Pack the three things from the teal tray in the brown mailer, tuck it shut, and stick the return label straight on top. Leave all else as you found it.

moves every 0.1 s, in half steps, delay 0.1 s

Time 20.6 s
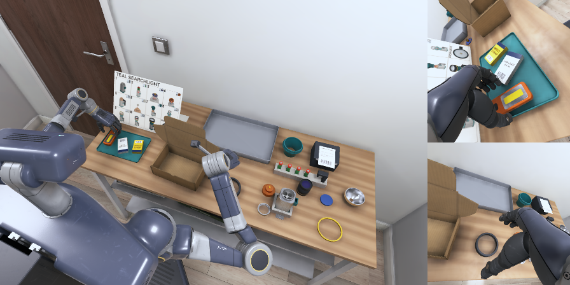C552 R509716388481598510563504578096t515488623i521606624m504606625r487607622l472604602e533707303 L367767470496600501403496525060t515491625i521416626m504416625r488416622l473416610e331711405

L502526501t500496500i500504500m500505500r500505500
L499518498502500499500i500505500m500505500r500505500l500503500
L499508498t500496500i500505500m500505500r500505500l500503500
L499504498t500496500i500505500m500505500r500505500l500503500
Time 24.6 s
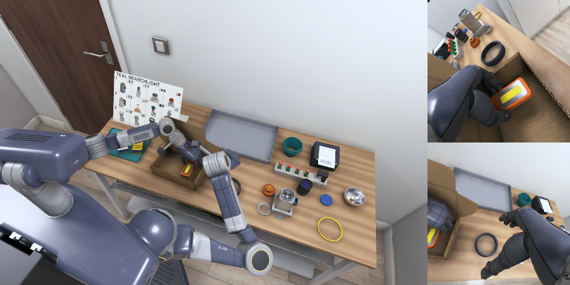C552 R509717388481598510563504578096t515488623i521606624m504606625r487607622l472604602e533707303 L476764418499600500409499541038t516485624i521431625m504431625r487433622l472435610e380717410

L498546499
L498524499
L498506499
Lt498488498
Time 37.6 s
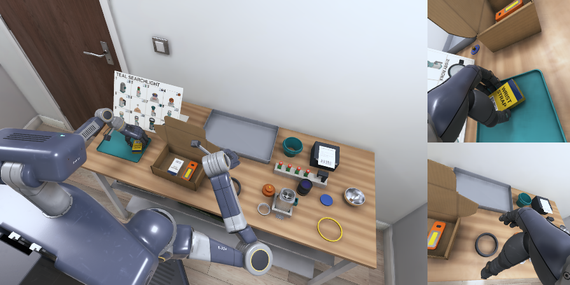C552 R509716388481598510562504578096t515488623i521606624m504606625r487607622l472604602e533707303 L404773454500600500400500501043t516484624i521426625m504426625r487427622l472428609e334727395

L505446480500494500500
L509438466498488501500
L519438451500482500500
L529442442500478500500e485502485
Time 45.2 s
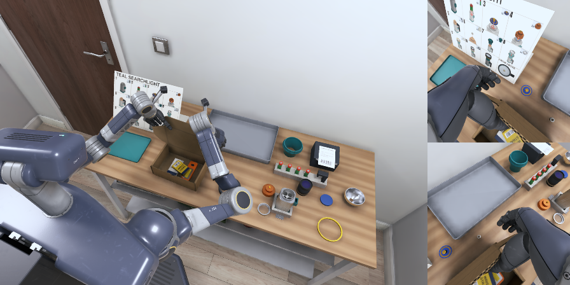C552 R497726429463587532593537508075t514502624i521592626m504591625r488592622l474594607e521706347 L447726450550587496558463428074t514498624i521409625m504409625r487408621l474408608e381720408

R492502488488530516500l497499501e501478512 L494502487479470498500l496497499e474450534
R490500488489530520500t503501500e503478510 L494500487477470494500t502499500e475454530
R491500490490526524500l496500500e505482503 L496498487476474490500l496498499e484470517
R489498491493522527500t504500500e506488498 L499498488475478486500t503500500e490484507
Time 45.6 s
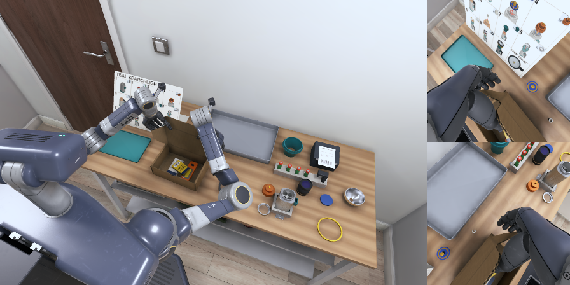C552 R496727427459585533587548484074t513503624i521592626m504591625r488592622l474593608e521702349 L446727448553585494571452449074t513498624i521409625m504409625r487408621l474406608e377711414

R492496492496518530500l497498501e504502493 L499498490476482482500l496498499e487494504
R494496493499514534500l497499501e501516489 L500496492475486478500t504501501e478500502
R494498493503510534500t503499501e502526485 L498496492476490475500e471504502
R496498495506508536500 L498498494478492473500e466510499
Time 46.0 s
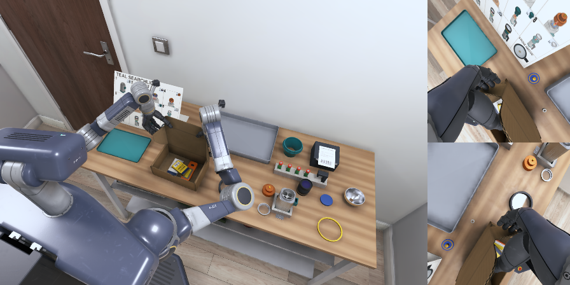C552 R494726425446576536571564471073t515503624i521592626m504591625r488592622l472594608e522702347 L446726446564576487570435469073t514497624i521409625m504409625r487408621l473407608e373710415

R499500496508506535500 L496500495479494471500t503501500l497497499e463516494
R501502496510502535500l501500500 L495500497481496468500t502502500i500501500l499498499e460520491
R501502496512502534500t500501500i500499500m500499500 L495502497483498468500t500497500i500503500m500501500r500502501l501499500
R501500496511502532500t499504500i500498500l502501500 L496502499485498469500t500496500l502501500
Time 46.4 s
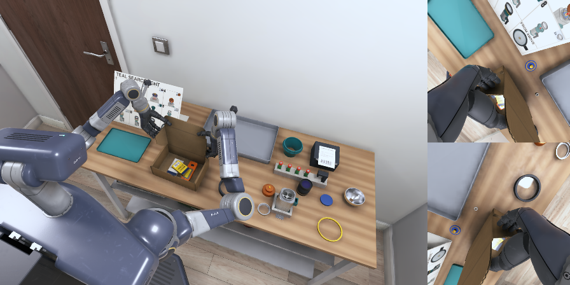C552 R493725425430557542550582473074t516502625i521592626m504591625r488593621l470592608e522709342 L446725445579557480555418483074t516498625i521409625m504409625r488407621l470406607e365713414

R501500496509502524500 L498500499487498477500l502505502
R499500496507502517500m500498500 L498500499491500484500l501501500
R502500493t500497499i500501500m499500500 L493500496i500499500
R507500488501500504500 L486500496499500496500t500501500r500499500
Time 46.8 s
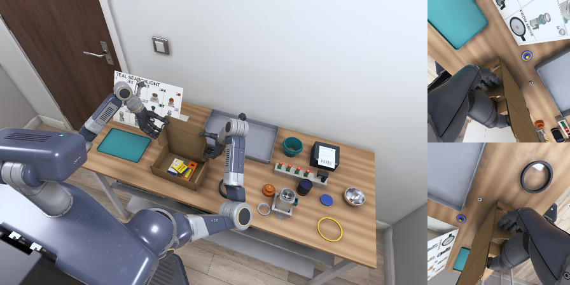C552 R494725424421540546534591478070t515506625i521590626m504592625r488592622l473592608e521715338 L445725445588540476539408492069t515494625i521412625m504408625r488409622l472408608e361719410

R515498481 L473498499m500501501
R526496476 L462498505t500502500i500499500
R533498478496502501500m501500500 L462498511496498501500r499499500e478492502
R534500486491504505500 L468500517490494503500e478478510
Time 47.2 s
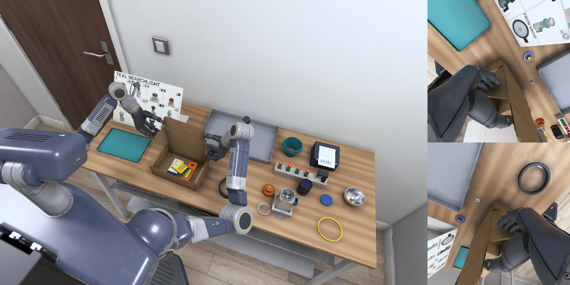C552 R498725421420539547532592478074t515502624i521591626m503591625r488592622l473591608e522716335 L440725445589538475538408492070t515495625i521411625m504409625r488408622l473411609e358721409

R527500501484508509500 L481502520483492507500t500501500i500499500e488468516
R517502510480512510500 L493504521477490508500t500502500r500501500e505468519
R504504515482512509500 L506504513479490508500i500499500
R490504515485508506500 L518504503485490506500
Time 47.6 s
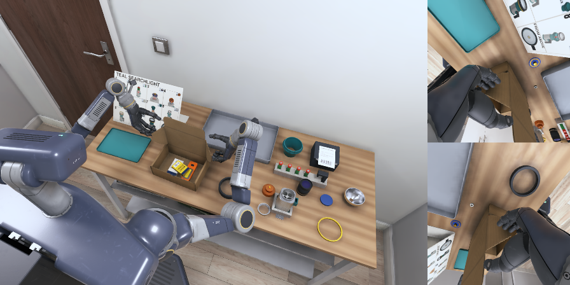C552 R504725421421539547525591466074t515502624i521591626m504591625r488592622l473591608e523713337 L436725450589539476541409505072t515496625i521410625m504409626r487407622l473411609e355715412

R477502515491504505500 L525502493492494502500
R468502511 L529500486496498501500
R465502510 L528502482
R467504509502502499500 L528502482502500499500
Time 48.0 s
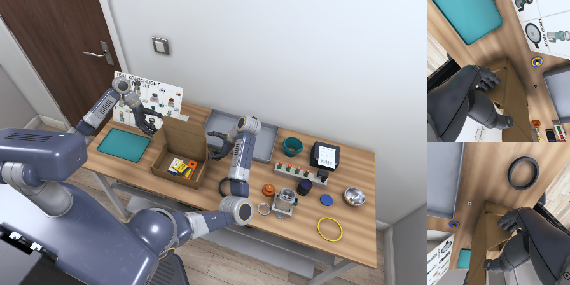C552 R500726424421540547521589459074t515502624i521591626m504591625r487592622l473591608e522711341 L441726449589540477544411514073t515497625i521409625m504409626r488407622l473411609e360714413

R471502502507502496500e496510495 L522502481508498498500
R472502496514502492500e499518482 L514500477515498494500
R471504485521502488500t498501501 L504502472522498490500
R468506476527500486500 L500506465529498486500t500500499m500501500
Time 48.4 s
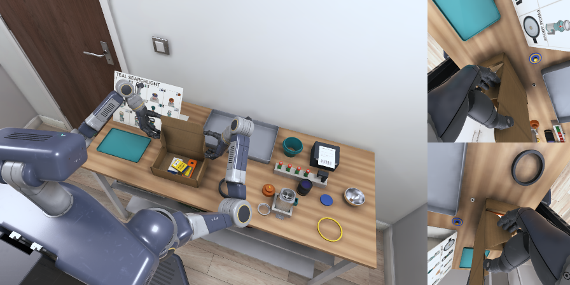C552 R496726425423539551522590463074t518502624i521591626m504591625r488591622l473591608e521714339 L445727446589541480543410510075t515498625i521407625m504408625r488408622l473411609e360716412

R468510469529498486500t495501501 L497510459532500483500t499500499
R469514465531498483500 L496512455532502481500i500504501
R471516464532498483500t494501500 L496514455534502480500i500505501
R471518464532496483500t493501499 L494516456534502480500i500506501
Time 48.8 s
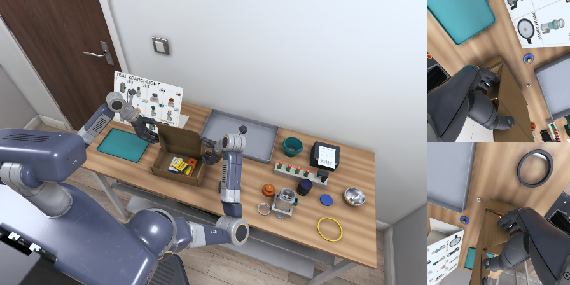C552 R492728418428534561530594484074t519502625i521591626m504591625r488592622l473592608e518726327 L442728440592537490536407489076t517498624i521405625m504408625r488408622l473411609e353727403

R471520464532496483500t492501499e456558433 L494520456534504480500t497500500
R476522465534498482500t496500499 L492524458534504480500i501506501
R481522464534500482500t502499500 L487524460534502482500t496499500
R483522463533500484500r500497500 L485524461535500484500
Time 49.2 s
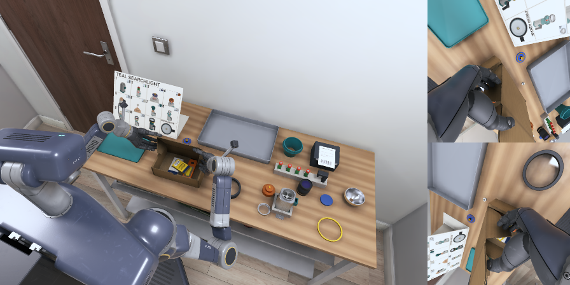C552 R488732411431526567541591508073t512503624i521591626m504592625r487594621l473592608e508740311 L440732432596527497524409465075t517499624i521410626m504409625r488408622l473410609e348741386

R484526467534500486500 L486526465535500484500t496498500m500500501
R486528471532500487500t503499500 L489528468535502484500i500501500
R487526475528500488500 L492526473531502485500i500500499
R490522480526500489500r500497501 L495522476527502486500t495497500i500499499
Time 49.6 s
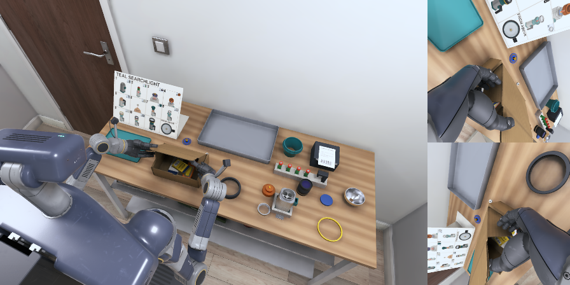C552 R485737404433515573551581530073t513503624i521591626m504592625r487593621l473592608e479753300 L437737425599516503515419443074t516499624i521412626m504409625r488408622l473410609e354753356

R492520486522500490500t504498500 L496522480524500489500e617486371
R493514491513500494500 L499516488i500498500e565484430
Lt494497500e522492475
Rt504497500 L501504498502502499500
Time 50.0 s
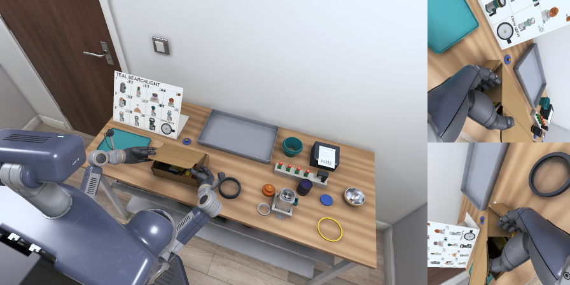C552 R484741401434509575557571542072t514504624i521591626m504592625r488592622l473592608e448753306 L436741421600508505509428432074t516498624i521410625m504408626r488408622l473410609e375753331

L501502496
Rr500498500 Lt494498500m500501500
R499496502498498501500t504491500i500505500m500505500r499504500l500504499 L501498498502500501500t496493500i500506500m500505500r500504500l499504500
R506490513496492495500t505485499i500512500m500513500r499512499l499510495 L504488505507502509500t498487500i500513500m500512500r500511500l499511500
